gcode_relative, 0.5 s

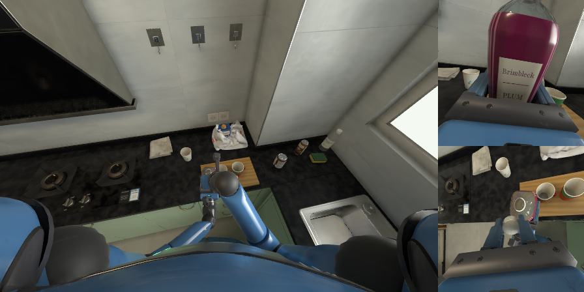R 384 64 308, 44 35 -82, 35 -92 -20, 33. L 464 63 158, 98 4 21, 4 -100 -1, 73. Base. Head 2 53. Camera 105 2 915, 60 2 -80, 3 -100 0

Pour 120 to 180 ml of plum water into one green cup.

T1 G91 G1 X0.0 Y0.0 Z0.0 A0.0 B0.0 C0.0 S27.5
T2 G91 G1 X-5.7 Y-46.8 Z-9.6 A-13.1 B12.4 C-8.8 S69.8
